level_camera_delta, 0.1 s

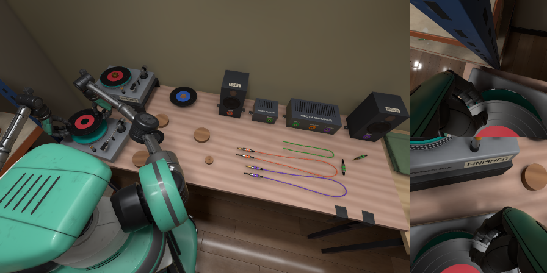R -530 772 646, -55 81 -21, 70 58 43, 6, tips 15 38 123, 21 59 126, 4 59 124, -12 58 122, -28 57 110. L -656 770 563, 42 81 41, 68 -58 46, 5, tips 16 -39 123, 21 -60 126, 4 -58 125, -13 -61 121, -28 -56 109. Base. Camera 913, 1 84 55, 100 -1 0

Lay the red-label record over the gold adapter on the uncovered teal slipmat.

R504500499500500500494t500506498i499489496m500498499r500495498l500500500 L506498501500500501495t499497499i499511496m500503498r500502499l499500500 B504510516
